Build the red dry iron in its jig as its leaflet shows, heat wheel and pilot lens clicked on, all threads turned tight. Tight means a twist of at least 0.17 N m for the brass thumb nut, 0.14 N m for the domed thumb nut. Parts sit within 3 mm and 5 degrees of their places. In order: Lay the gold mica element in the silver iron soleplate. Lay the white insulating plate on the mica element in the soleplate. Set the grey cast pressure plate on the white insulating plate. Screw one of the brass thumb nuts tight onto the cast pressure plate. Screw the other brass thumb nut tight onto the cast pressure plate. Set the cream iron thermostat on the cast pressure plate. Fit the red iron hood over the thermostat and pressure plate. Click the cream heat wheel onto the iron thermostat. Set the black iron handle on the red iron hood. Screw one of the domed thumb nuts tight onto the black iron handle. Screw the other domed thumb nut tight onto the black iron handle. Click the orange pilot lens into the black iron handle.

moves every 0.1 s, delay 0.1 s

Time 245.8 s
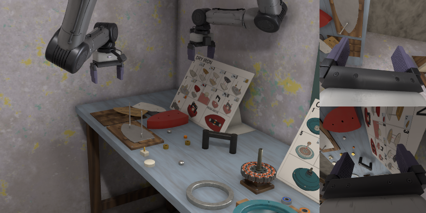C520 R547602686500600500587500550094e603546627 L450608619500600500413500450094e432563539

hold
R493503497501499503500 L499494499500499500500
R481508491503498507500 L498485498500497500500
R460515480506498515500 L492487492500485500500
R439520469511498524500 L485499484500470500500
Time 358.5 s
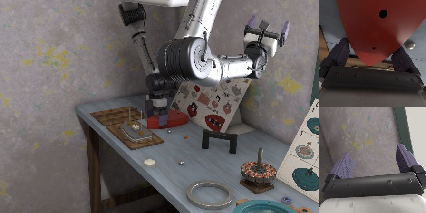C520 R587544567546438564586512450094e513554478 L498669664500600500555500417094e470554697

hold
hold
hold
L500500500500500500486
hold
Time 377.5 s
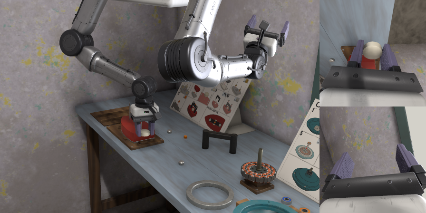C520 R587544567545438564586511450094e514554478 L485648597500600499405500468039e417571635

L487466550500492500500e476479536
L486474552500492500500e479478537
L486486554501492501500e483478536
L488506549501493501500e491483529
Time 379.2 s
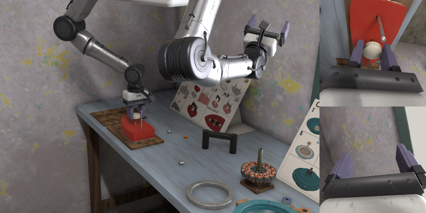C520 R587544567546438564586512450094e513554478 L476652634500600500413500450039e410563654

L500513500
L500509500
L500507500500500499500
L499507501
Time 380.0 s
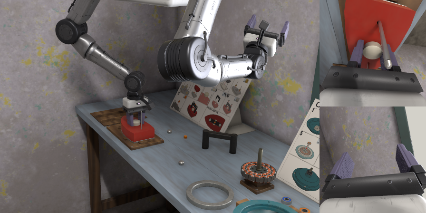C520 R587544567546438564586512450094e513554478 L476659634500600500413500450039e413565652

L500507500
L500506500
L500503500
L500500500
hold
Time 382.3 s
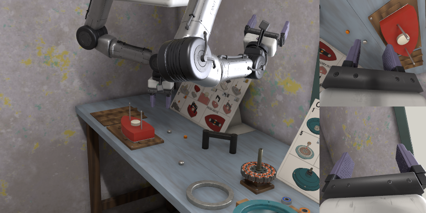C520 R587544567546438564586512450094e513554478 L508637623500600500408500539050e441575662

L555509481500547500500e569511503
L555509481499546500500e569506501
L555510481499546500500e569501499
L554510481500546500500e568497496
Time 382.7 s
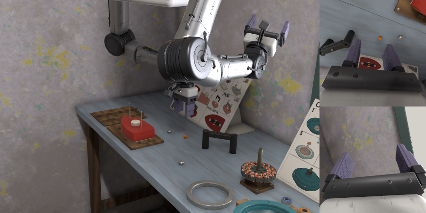C520 R587544567546438564586512450094e513554478 L531642614500600500453500588050e470578662

L552509482500544500500
L546507484500539500500
L540507486499534500500
L531509489499527500500
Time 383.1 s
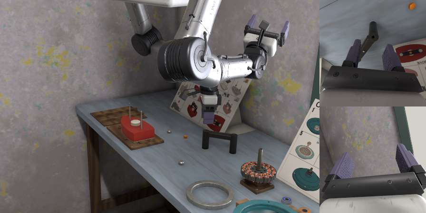C520 R587543567546438564586512450094e513554478 L549645608500600500506500600050e490576659

L523510492500520500500
L512511495500511500500
L504510498
L499506500
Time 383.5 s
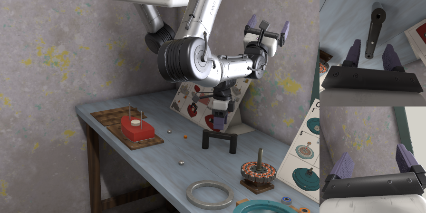C520 R587543567546438564586512450094e513554478 L559649604499600500536500593050e502574654

hold
hold
hold
L500508500500500500495
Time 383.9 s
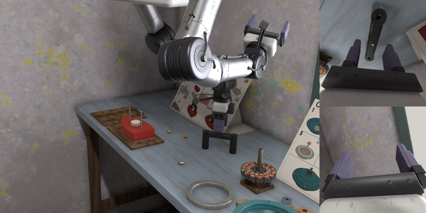C520 R587544567546438564586512450094e513554478 L559651604499600500536500593050e502574653

L501515500
L501518500
L500516500
L500513500
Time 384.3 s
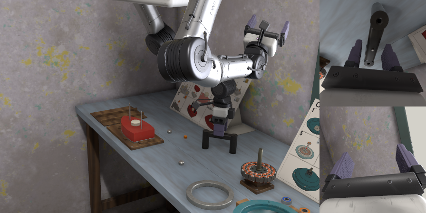C520 R587544567546438564586512450094e513554478 L560656604499600500536500593045e502575650

L500509499
L500504500
L500501500
hold
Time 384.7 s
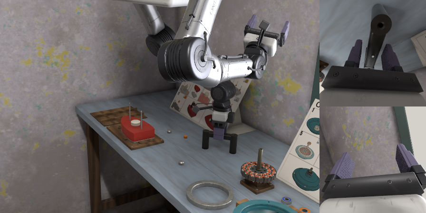C520 R587544567546438564586512450094e513554478 L559660604499600500536500593045e502575648

hold
L500500500500500500471
hold
hold
hold
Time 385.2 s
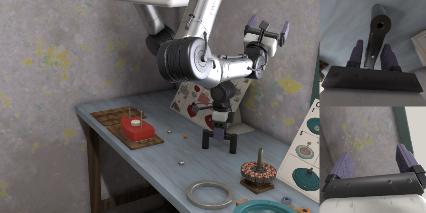C520 R587544567546438564586512450094e513554478 L559660604499600500536500593032e502575648

hold
hold
hold
hold
L498490501e500498510
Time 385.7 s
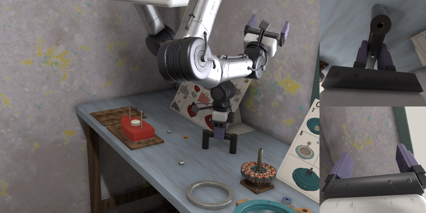C520 R587544567546438564586512450094e513554478 L559660604499600500536500593025e502575648

L493479502500502500500
L478473509500506500500
L460473514500510500500
L448475519500512500500
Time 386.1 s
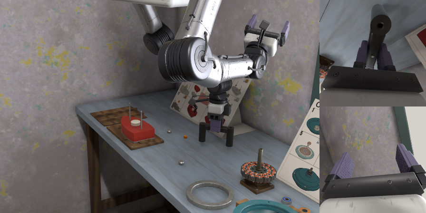C520 R587543567545438564586511450094e514554478 L551650607500600500543500590025e496574660

L445477520500513500500
L445478520500513501500e464488540
L445479519500513501500e466485538
L445479519500513501500e465483536
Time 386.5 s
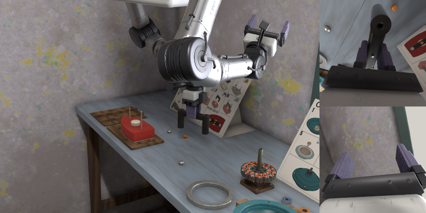C520 R587544567545438564586511450094e514554478 L531641614500600500557500582025e484571673

L445479519500514500500e463481533
L445478519500514500500e462479531
L445478520500513501500e462477529
L445478520500513501500e460475527
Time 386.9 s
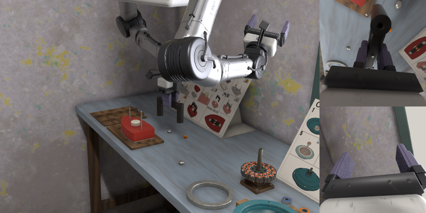C520 R587544567545438564586511450094e514554478 L505631624500600500574500568025e465561691

L446479519500513500500e459472524
L449480518500512500500
L454482517500511501500
L463489513500509501500
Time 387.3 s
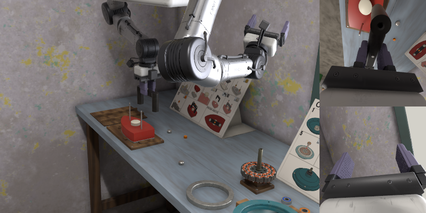C520 R587544567545438564586512450094e514554478 L486623631500600500583500555025e452552698

L472497510500507500500
L484504505
L493507502
L499506500
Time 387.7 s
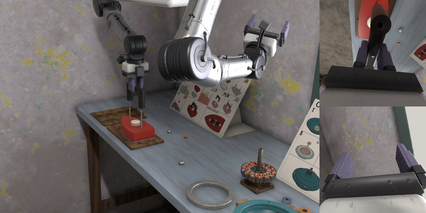C520 R587544567546438564586512450094e514554478 L476623635500600500588500548025e441545701

hold
hold
hold
L500500500500501500500
L500502500
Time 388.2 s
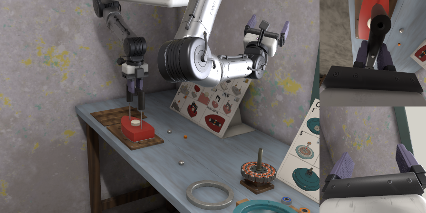C520 R587544567546438564586512450094e513554478 L476624634500600500588500548025e441545701

L500504501
L500506500
L500511500
L500516500
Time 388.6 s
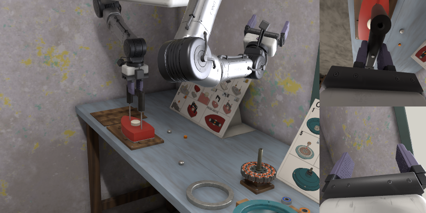C520 R587544567546438564586512450094e513554478 L476626635500600500588500548025e442546700

L500524500e508509496
L500531500e510512494
L500533500e509513492
L500529500
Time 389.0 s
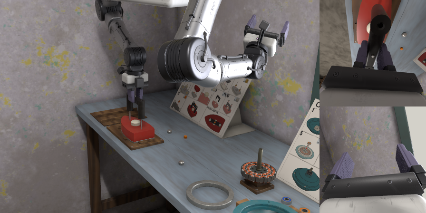C520 R587544567546438564586512450094e513554478 L476636635500600500588500548025e445549699

L500521500
L500512500
L500505500
L500502501
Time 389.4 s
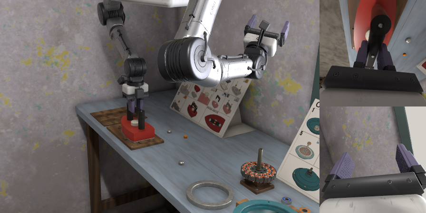C520 R587544567546438564586512450094e513554478 L476645634500600500588500548025e447553696

hold
L500500500
hold
hold
L500500500500500500512
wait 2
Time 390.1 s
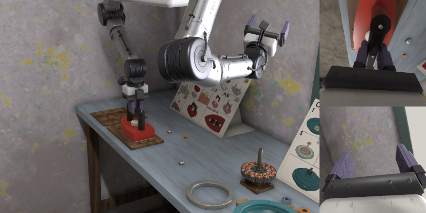C520 R587544567546438564586512450094e513554478 L476646635500600500588500548025e447554695

hold
hold
hold
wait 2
L500489500
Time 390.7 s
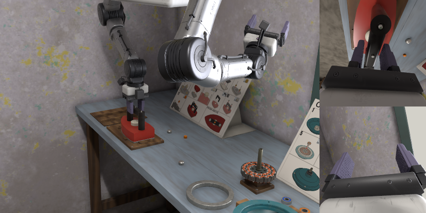C520 R587544567546438564586512450094e513554478 L476646635500600500588500548037e447554695

L502478497
L512474485
L524477468e522516491
L534488455e535529479
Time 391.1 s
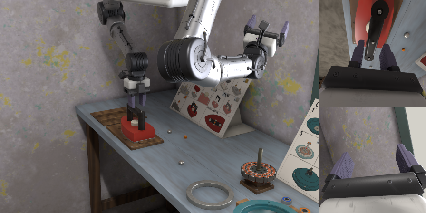C520 R587544567546438564586512450094e514554478 L479637631500600500588500548037e447553696

L537501452e540534470
L535514453e540535463
L535522454
L534526455
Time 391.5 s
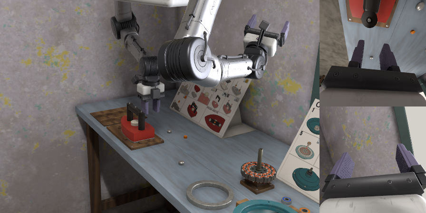C520 R587544567546438564586512450094e513554478 L496641609499600501588500548037e466569680

L534527454
L534527454
L534526455e532517452
L533525457e531512452
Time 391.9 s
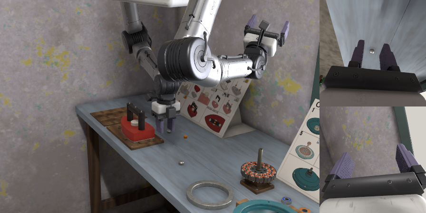C520 R587544567546438564586512450094e513554478 L510652589499600500588500548037e479579660

L530523462e526508454
L523522469e519505460
L516520478e513504469
L509516489
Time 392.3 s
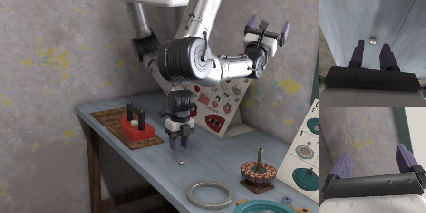C520 R587544567546438564586512450094e513554478 L519661577499600501588500548037e486581646

L504511496
L500506500
L500502500
hold
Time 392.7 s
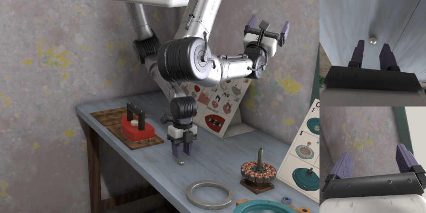C520 R587544567546438564586512450094e513554478 L520665575499600500588500548037e488582640

hold
L500507500
L500515500
L499518499
L499517499
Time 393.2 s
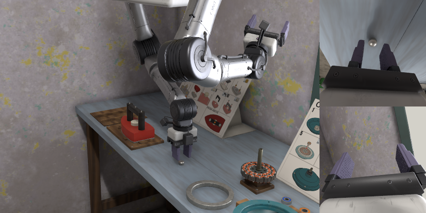C520 R587544567546438564586512450094e513554478 L521669575500600500588500548037e488582637

L499513500
L500508501
L501504500
hold
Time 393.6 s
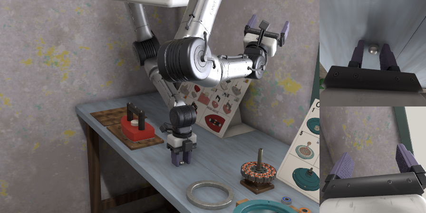C520 R587544567546438564586512450094e513554478 L520673575500600500588500548037e488582634

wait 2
L500500501500500500475
hold
L500500500
hold
